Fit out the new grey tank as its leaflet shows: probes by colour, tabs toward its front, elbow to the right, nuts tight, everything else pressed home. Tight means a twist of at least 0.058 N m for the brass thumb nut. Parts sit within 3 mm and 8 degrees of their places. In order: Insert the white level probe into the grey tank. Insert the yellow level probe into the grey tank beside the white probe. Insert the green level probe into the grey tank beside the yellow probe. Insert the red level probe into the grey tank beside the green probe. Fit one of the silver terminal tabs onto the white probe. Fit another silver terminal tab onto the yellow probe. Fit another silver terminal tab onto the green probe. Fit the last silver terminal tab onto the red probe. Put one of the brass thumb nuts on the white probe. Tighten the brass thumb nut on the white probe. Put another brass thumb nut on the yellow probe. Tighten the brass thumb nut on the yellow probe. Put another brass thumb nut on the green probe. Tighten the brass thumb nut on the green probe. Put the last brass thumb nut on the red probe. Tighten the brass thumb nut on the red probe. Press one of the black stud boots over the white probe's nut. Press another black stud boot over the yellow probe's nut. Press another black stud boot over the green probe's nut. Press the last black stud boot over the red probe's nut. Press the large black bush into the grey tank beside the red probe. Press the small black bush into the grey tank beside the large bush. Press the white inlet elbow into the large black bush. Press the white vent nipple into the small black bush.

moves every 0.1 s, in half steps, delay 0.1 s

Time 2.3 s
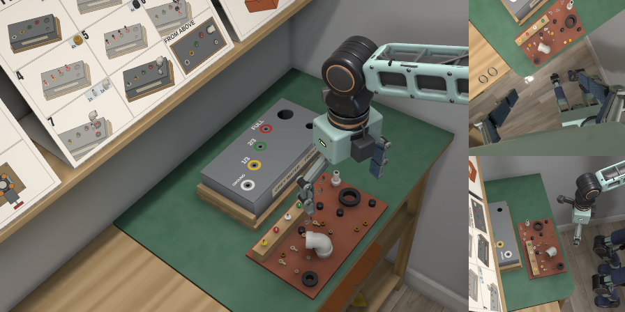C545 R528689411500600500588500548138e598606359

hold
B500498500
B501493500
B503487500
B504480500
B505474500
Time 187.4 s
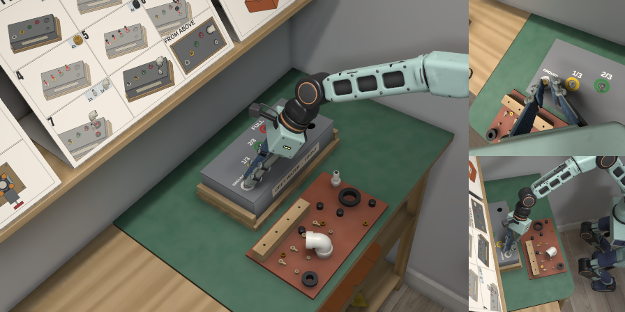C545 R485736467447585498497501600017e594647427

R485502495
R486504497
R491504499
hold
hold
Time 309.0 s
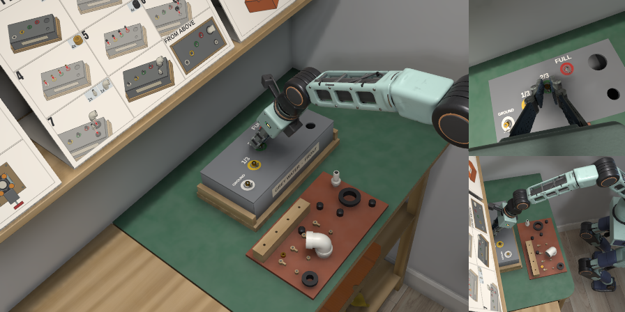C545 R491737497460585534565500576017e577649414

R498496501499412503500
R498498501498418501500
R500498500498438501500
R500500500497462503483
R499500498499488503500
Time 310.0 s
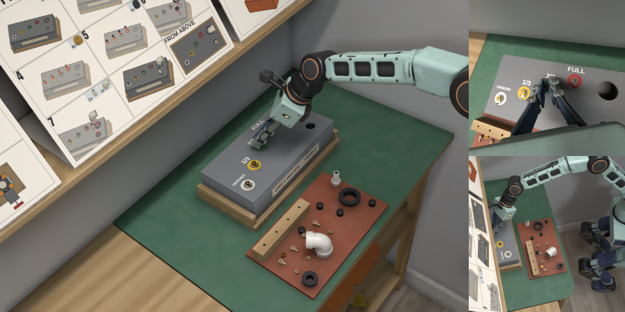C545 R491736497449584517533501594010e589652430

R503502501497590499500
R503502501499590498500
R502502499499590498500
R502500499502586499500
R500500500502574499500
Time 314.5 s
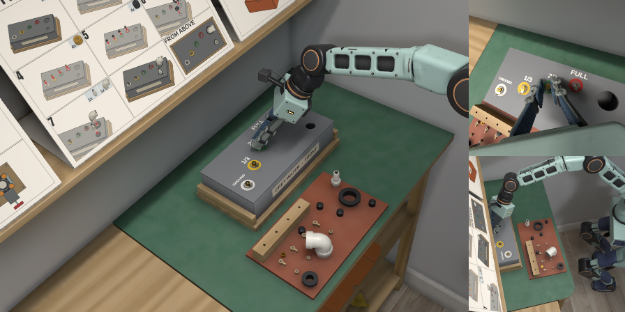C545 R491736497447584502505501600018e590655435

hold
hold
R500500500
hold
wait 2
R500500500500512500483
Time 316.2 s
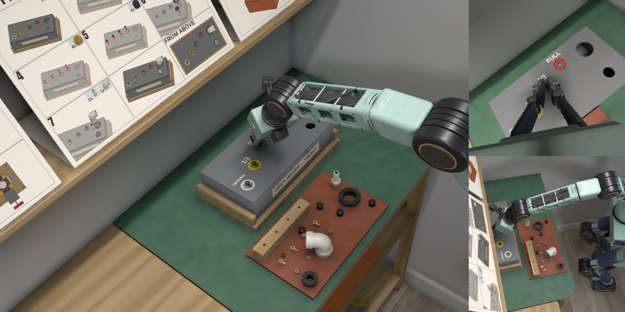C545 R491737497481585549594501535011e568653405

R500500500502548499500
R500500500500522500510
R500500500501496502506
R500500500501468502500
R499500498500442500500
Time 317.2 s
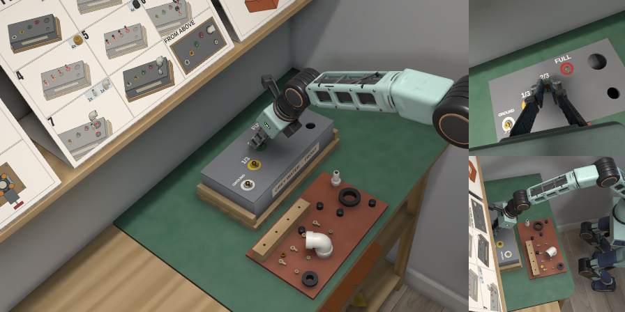C545 R491737497461585535566500575017e577649414

R498496501497412503500e557526595
R500496500497420503500
R500498500499438503500
R501502502498460501483
R500500500498488501500
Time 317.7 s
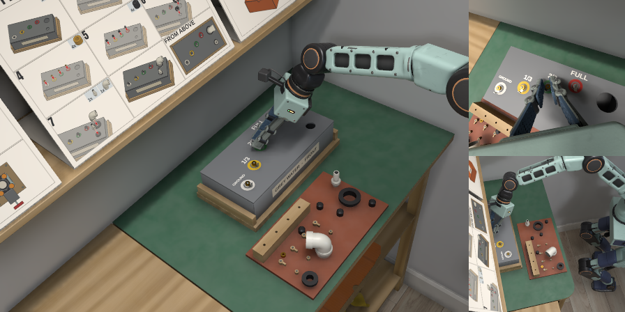C545 R491736498447585501503500600017e590656436

R500502500498514501500
R499502498500542500500
R499502498500564500500
R500504500499580498500
R500504500497586499500
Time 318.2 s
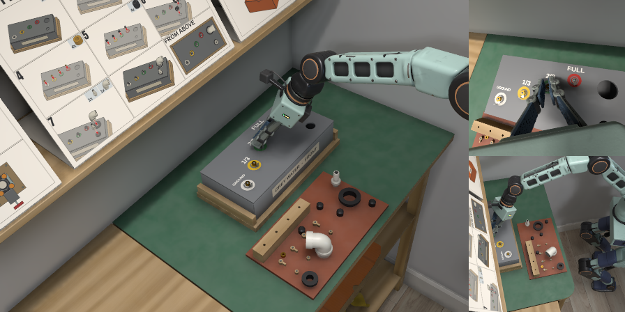C545 R491736497450584518535501594011e588652430

R500504500499590498500
R500504500500592500500
R500502500500588500500
R500502500500584500500
R500500500500574500500
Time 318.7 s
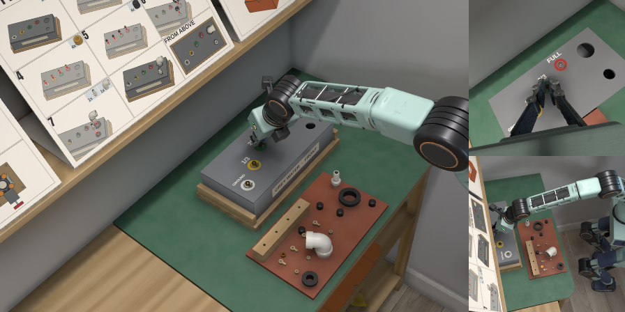C545 R491737497480585548593500537011e568653405

R500500500501554502500
R500500500501530502510
R500500500500500500506
R500500500500474500500
R501500502501448502500
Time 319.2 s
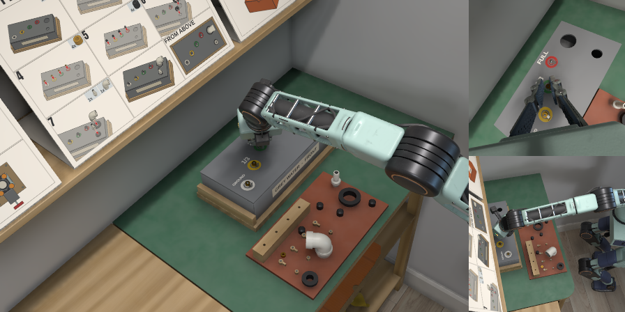C545 R491737497495585552600500510017e557663402

R500500500501430502500
R500500500500418500500
R500500500498410501500
R500500500498408501500
R500498500498408501500
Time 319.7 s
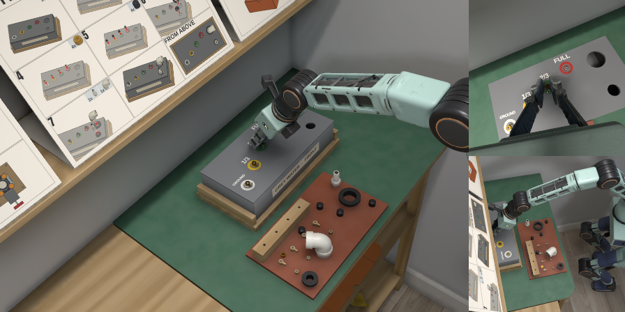C545 R491737497462585536569500572017e575650412

R497496499498412501500
R498496501499418503500
R500498500499434503500
R501500502499454503483
R500500500498482501500
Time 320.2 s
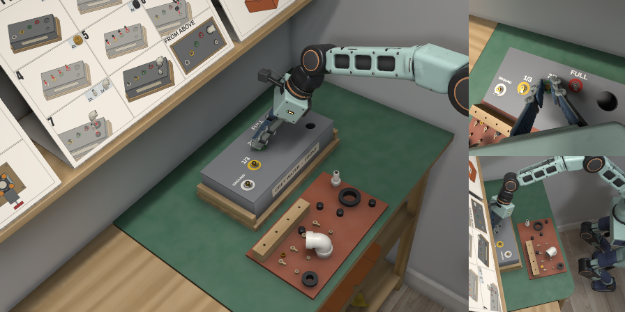C545 R491736497447585503505500600017e590655435

R500502500498510501500
R500502500498536501500
R500502500498560501500
R500504500499576498500
R500504500499584498500
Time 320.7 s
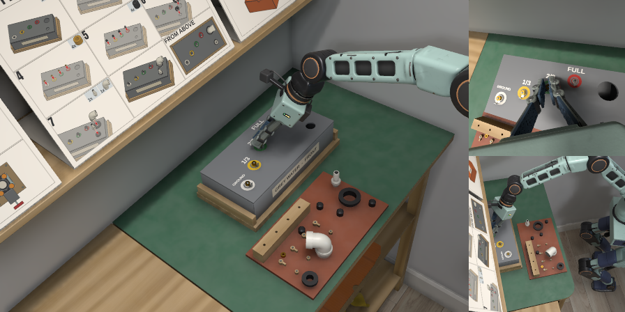C545 R491736498449584517533501594010e589652431

R500504500497588499500
R500504500497590499500
R500504500499592498500
R500502500502586499500
R500502500502578499500
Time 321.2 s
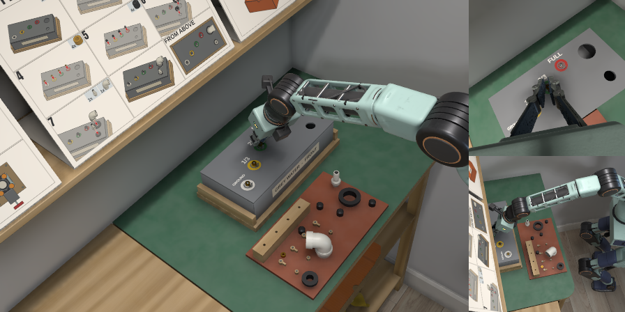C545 R491736498479585548592500539010e569652407

R500502500500556500500
R499502498501534502510
R499502498501506502507
R499502498500480500500
R503498501500454500500e540454503
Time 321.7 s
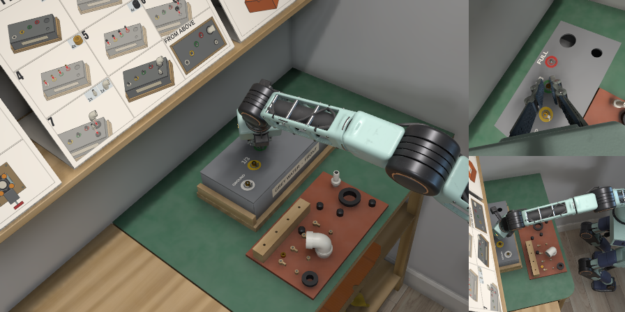C545 R491737497496585552600500508018e558663402

R500500500500432500500
R500500500498418501500
R501500502498412501500
R500498500498412501500
R497498499498410501500
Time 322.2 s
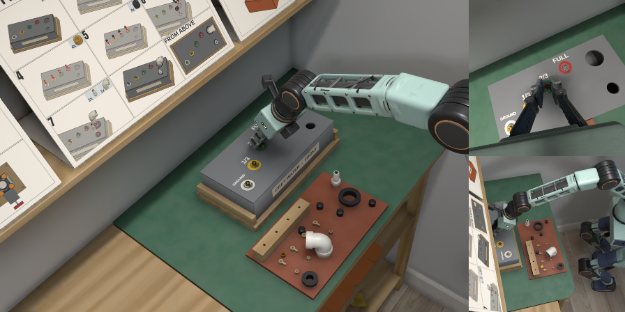C545 R491737497464585537572500570018e575650411

R498498501499410503500
R499496503499416503500
R500498500499430503500
R500500500496452502500
R501500502498472501500
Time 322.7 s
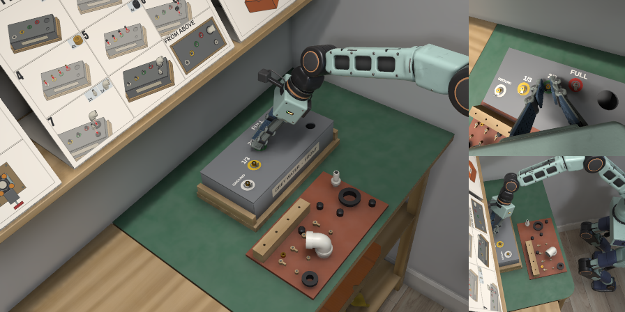C545 R491736497447585503507500600018e590655435

hold
R500500500498496501500
hold
R500502500500500500500
hold
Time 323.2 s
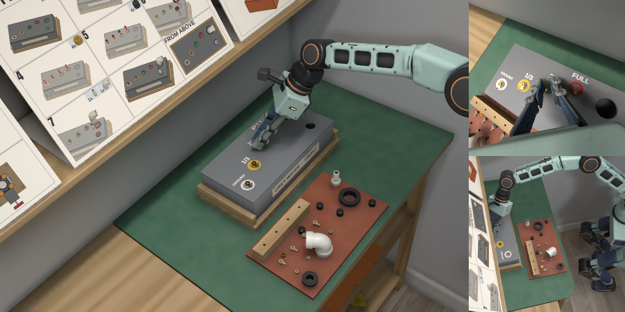C545 R491736498446584498498501600018e590659440

hold
R500500500500512500483
R500500500500528500500
R500500500500548500500
R500502500500568500500
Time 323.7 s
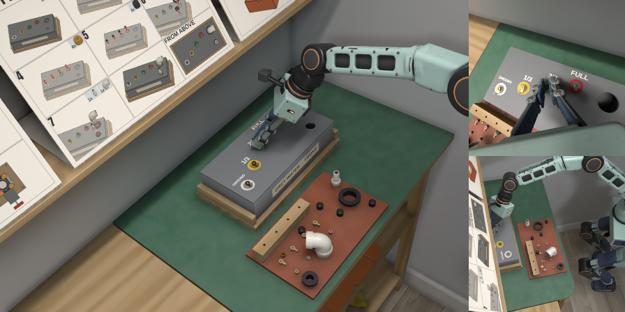C545 R491736498447584506512501599011e590656437

R502502499499580498500
R502502499499586498500
R502502499499590498500
R502502499499592498500e404526404
R502500499499588498500
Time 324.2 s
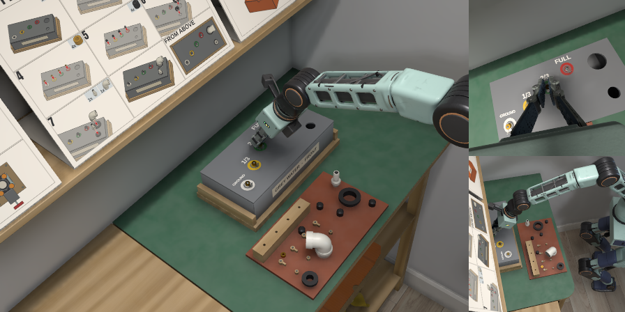C545 R491737498467585541579501562010e577649414

R500500500500582500500
R500500500500568500500
R499500498502548499500
R499500498501524502510
R499500498501494502507
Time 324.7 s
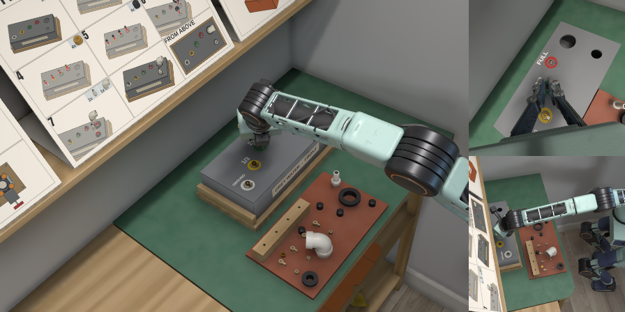C545 R491737497498585553600499504010e557663402

R501500502500468500500
R501500502500444500500
R503500501498426501500
R502500499498416501500
R499500498498412501500
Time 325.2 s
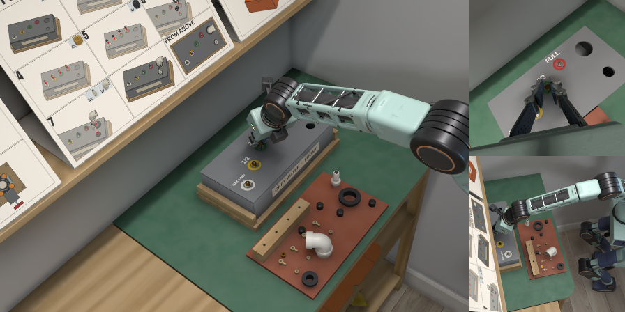C545 R491737498475585546588500547017e567654405

R497500499498408501500
R498498501499410503500
R498496501499414503500
R500496500499420503500
R500498500499436503500
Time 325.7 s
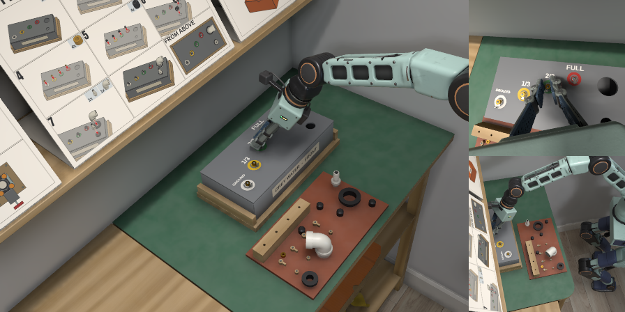C545 R491736497449585513525500597017e587651428

R501500502498460501483
R500502500498488501500
R500502500498514501500
R500502500500542500500
R500502500499564498500
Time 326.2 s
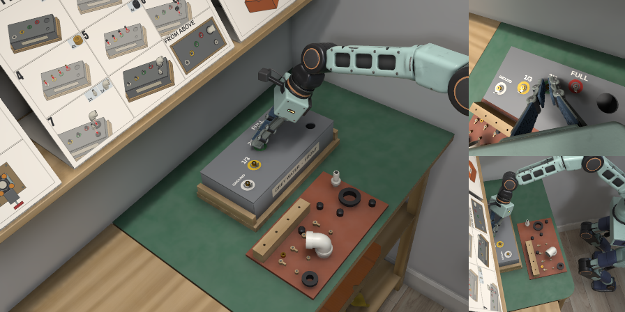C545 R491736498447584505510501599011e591656437

R500504500499580498500
R500504500498586501500
R502504499498590501500
R500504500497590499500e407522402
R500504500499590498500
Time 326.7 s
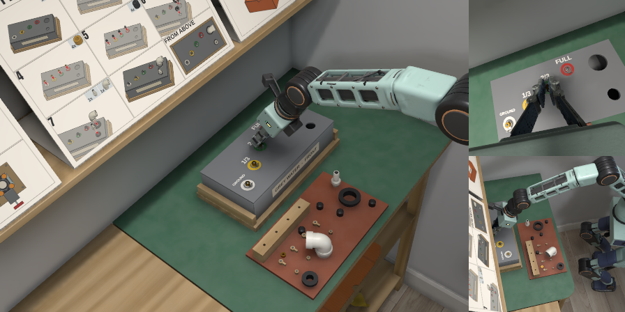C545 R491736497465585540577501564010e578649415

R500502500502584499500
R500502500502574499500
R500502500500552500500
R500502500500528500510
R500502500501500502507
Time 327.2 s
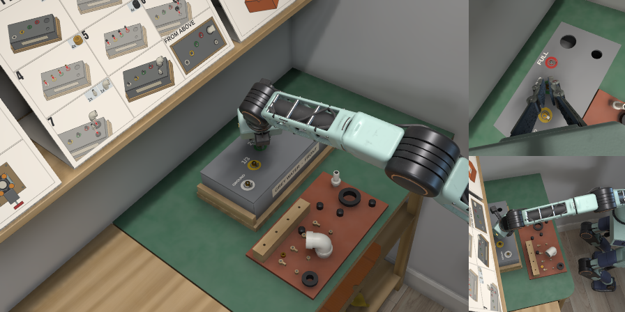C545 R491737497498585552600500505010e557663401

R500502500500474500500
R500498500500448500500
R500500500498430501500
R502500499498418501500
R500500500498412501500
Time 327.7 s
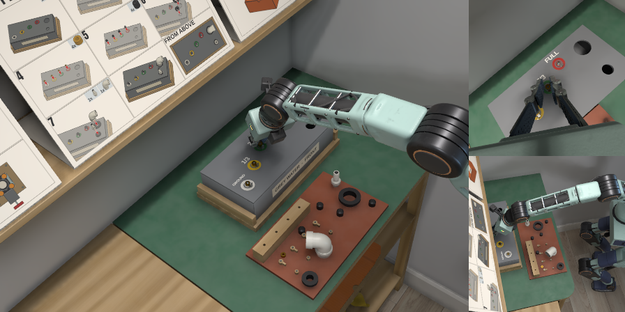C545 R491737497477585547590500544017e565655404

R499500498498408501500
R497498499498408501500
R498496501499412503500
R499496503499418503500
R500498500497434503500
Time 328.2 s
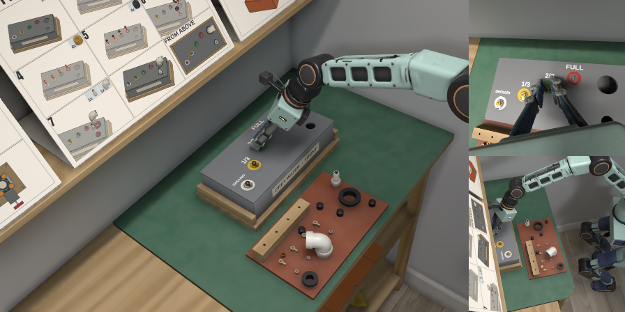C545 R491736497449585515528500596017e587651427

R500500500496454502483
R500500500498482501500
R500500500500508500500
R500500500500536500500
R500502500500560500500
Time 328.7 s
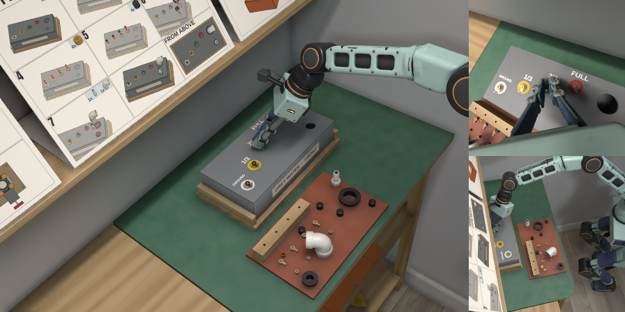C545 R491736497447585504508501600011e590657437

R500502500500578500500
R500502500499586498500
R501502502497590499500
R503502501498590501500
R503502501500590500500
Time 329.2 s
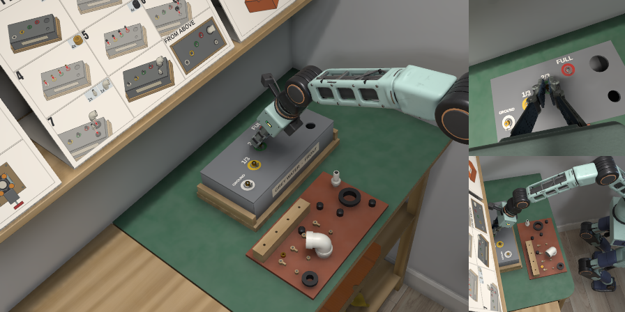C545 R491737497464585538574501567010e578649415

R500500500501586497500
R500500500501576497500
R500500500502556499500
R502500499501534502510
R502500499501506502507
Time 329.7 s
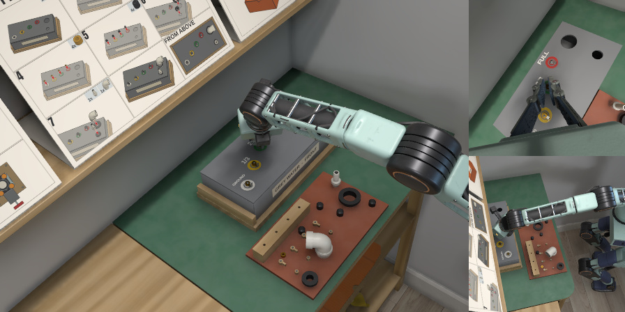C545 R491737497497585552600500506010e558663402

R500500500500480500500
R500500500500452500500
R501500502500432500500
R500500500498418501500
R499502498498412501500
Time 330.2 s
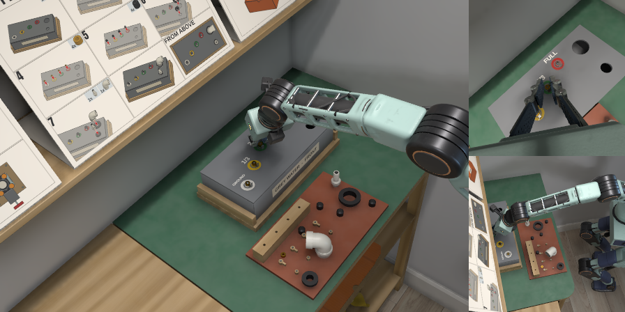C545 R491737497478585548591500542017e565655404

R500500500498410501500
R499498498498410501500e578498595
R498496501499412503500
R497496499499416503500
R501498502499430503500
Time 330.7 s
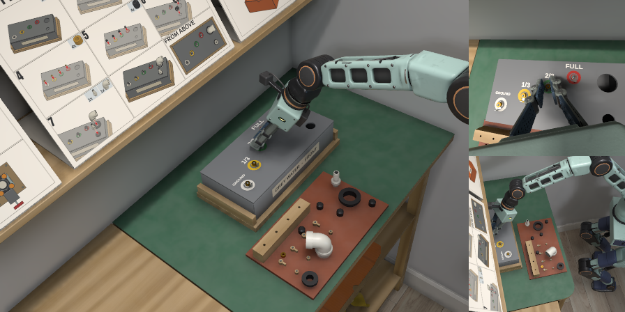C545 R491736497450585516531500595017e586650426

R501500502496452502500
R500500500498472501500
R499502498498488501500
hold
hold
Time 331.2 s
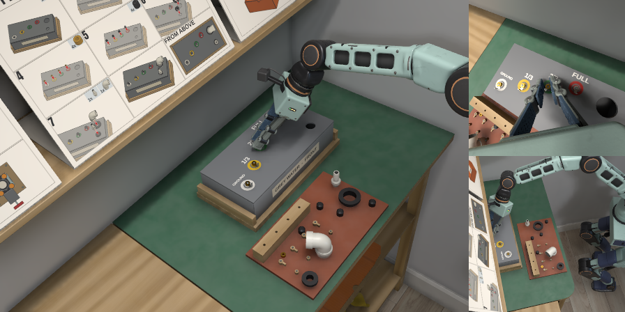C545 R491736497447584498499501600017e590658439

hold
R500500500500512500483
R498502501500526500500
R498500501502548499500
R500502500502568499500
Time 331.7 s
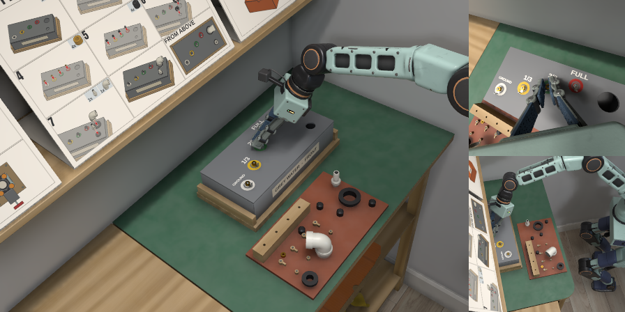C545 R491736498447584505512502599011e590656437

R502502499500580500500
R503502501499588498500
R501502502499590498500
R503502501499592498500
R502502499500588500500
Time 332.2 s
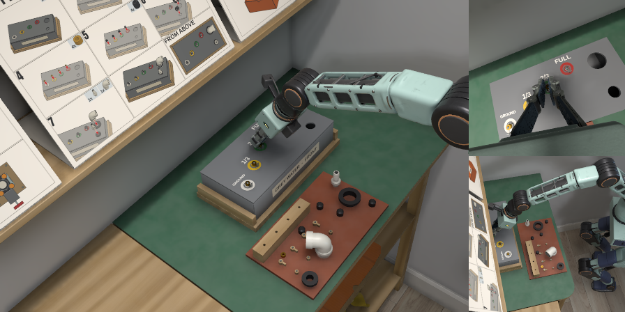C545 R491737497467585541579501561010e576649413

R502500499500582500500
R500500500500570500500
R500500500499548498500
R500500500500520500510
R500500500500494500507
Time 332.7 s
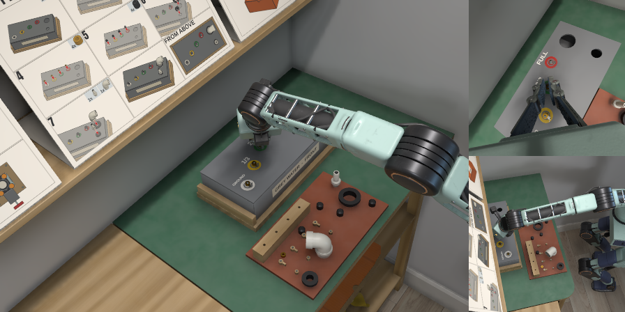C545 R491737498498585552600500504010e557664402

R500500500500468500500
R500500500500444500500
R502500499501426502500
R502500499498416501500
R499500498498412501500
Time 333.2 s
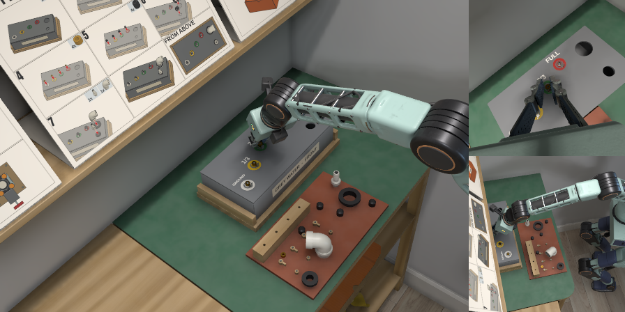C545 R491737497475585546588500547017e567654405

R497500499498410501500
R498498501498408501500e576506599
R499496503499412503500
R498498501499418503500
R500498500499438503500
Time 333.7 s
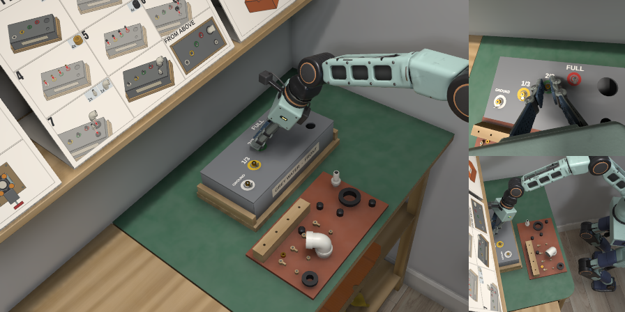C545 R491736497449585513525500597017e587651428

R500500500497460503483
R500500500498488501500
R500500500498514501500
R500502500500542500500
R500502500500564500500
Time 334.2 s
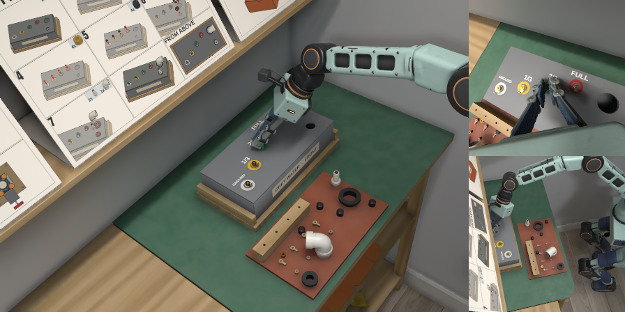C545 R491736497446584504510501599010e590656437

R500502500499580498500
R501504502499586498500
R501504502499588498500
R503504501499590498500
R503502501500590500500
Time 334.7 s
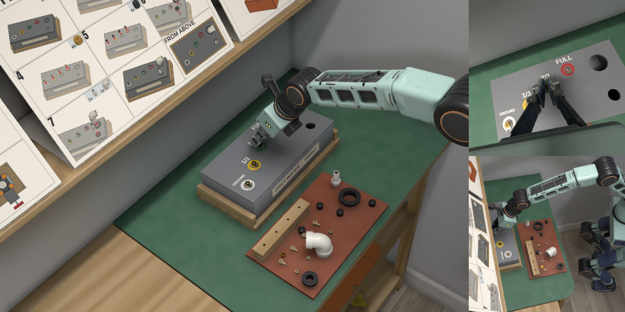C545 R491737497466585540576501565010e578649414

R502502499500586500500
R500500500500574500500
R500500500500552500500
R500500500500528500510
R500500500500500500507
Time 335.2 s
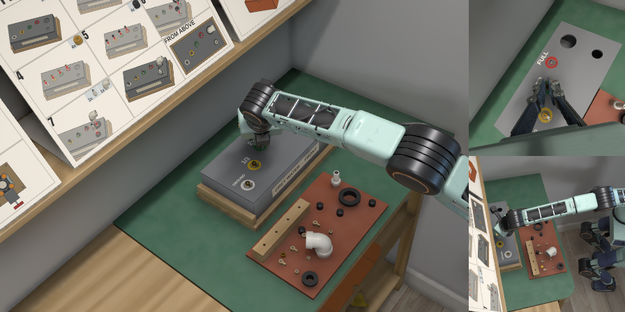C545 R491737497497585552600500505010e558663402

R500502500500474500500
R502500499500448500500
R502500499500428500500
R500500500498416501500
R498500501498412501500
